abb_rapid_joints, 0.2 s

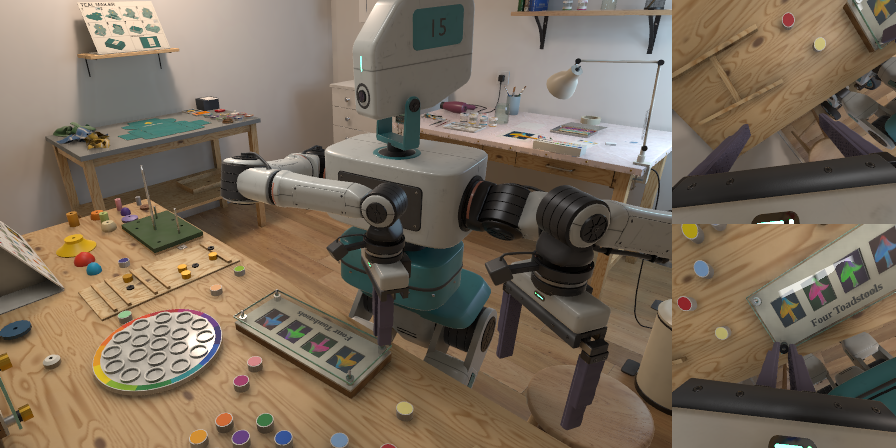R joints 104 -8 -87 91 -76 90 140, 316 121 64, 0 0 -100, -66 -75 0, 16. L joints 135 80 -111 114 -73 108 0, 346 394 126, -1 -1 -100, -58 -82 2, 128. Torso joints 197. Base. Camera 907 479 617, -71 -55 -43, -60 80 -3
T_ROB_R: MoveAbsJ [103.9,-8.1,-87.4,90.6,-75.9,90.5,140.4], vmax, fine, tool0;
T_ROB_R: g_MoveTo 16.3;
T_ROB_L: MoveAbsJ [134.6,80.4,-110.9,114.0,-72.8,108.0,0.0], vmax, fine, tool0;
T_ROB_L: g_MoveTo 128.0;
Set_torso [197.5];
Set_base [0.0,0.0,0.0];

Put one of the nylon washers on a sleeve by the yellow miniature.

T_ROB_R: MoveAbsJ [103.6,-8.0,-87.9,91.0,-76.3,90.0,140.6], vmax, fine, tool0;
T_ROB_R: g_MoveTo 8.7;
